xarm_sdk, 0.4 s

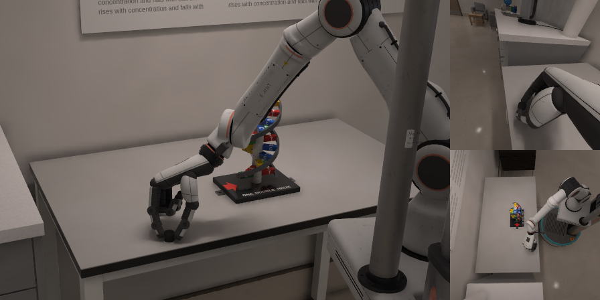R 332 522 22, -40 14 -91, 29 96 1, 9, tips 22 42 176, 22 84 178, 9 61 102, -14 57 90, -30 56 82. Camera -1015 623 794, 91 -16 -38, -16 -99 3
arm.set_servo_cartesian([332.0, 521.8, 22.3, 179.1, -24.8, 163.4])
arm.set_gripper_position(55)
arm.move_thumb(21.8, 42.3, 176.3)
arm.move_index(22.4, 83.8, 177.7)
arm.move_middle(9.0, 61.2, 101.7)
arm.move_ring(-14.2, 57.1, 90.3)
arm.move_little(-30.0, 55.8, 81.6)

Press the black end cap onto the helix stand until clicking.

arm.set_servo_cartesian([335.0, 518.9, 39.4, 179.1, -24.8, 163.5])
arm.set_gripper_position(0)
arm.move_thumb(22.8, 58.7, 172.0)
arm.move_index(25.0, 69.8, 173.0)
arm.move_middle(9.0, 61.7, 94.9)
arm.move_ring(-14.1, 58.1, 83.9)
arm.move_little(-30.0, 57.6, 76.2)
